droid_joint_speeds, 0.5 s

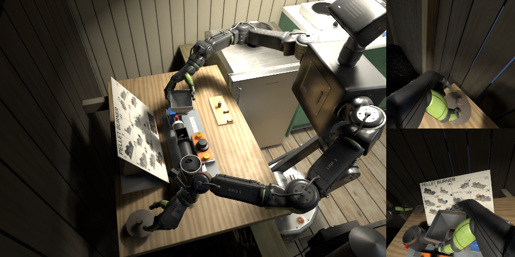R joints 76 48 -69 95 79 -43 67, 596 -99 239, 3 77 -64, 100 -6 -2, 82, tips 14 -1 125, 21 96 125, 3 97 125, -13 92 121, -28 94 107. L joints 69 35 -74 61 20 -53 134, 756 326 110, 72 -26 -65, -33 -94 1, 35, tips 15 -12 124, 15 -81 125, 6 -44 74, -10 -40 66, -21 -39 60. Torso joints 462. Base. Camera 651 668 970, -8 -63 -77, -99 14 0

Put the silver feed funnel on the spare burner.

[-0.05, -0.44, -0.06, -0.39, 0.20, 0.09, -0.46, 0.30, 0.000, 0.000, 0.000, 0.000, 0.000, 0.000, 0.000, 0.000, 0.000, 0.000, 0.000, 0.000, 0.000, 0.000, 0.000, 0.00, 0.00, 0.00, 0.01, 0.00, 0.00, 0.01, 0.64, 0.000, 0.000, 0.000, 0.000, 0.000, 0.000, 0.000, 0.000, 0.000, 0.000, 0.000, 0.000, 0.000, 0.000, 0.000, 0.001, 0.000, 0.000, 0.000]
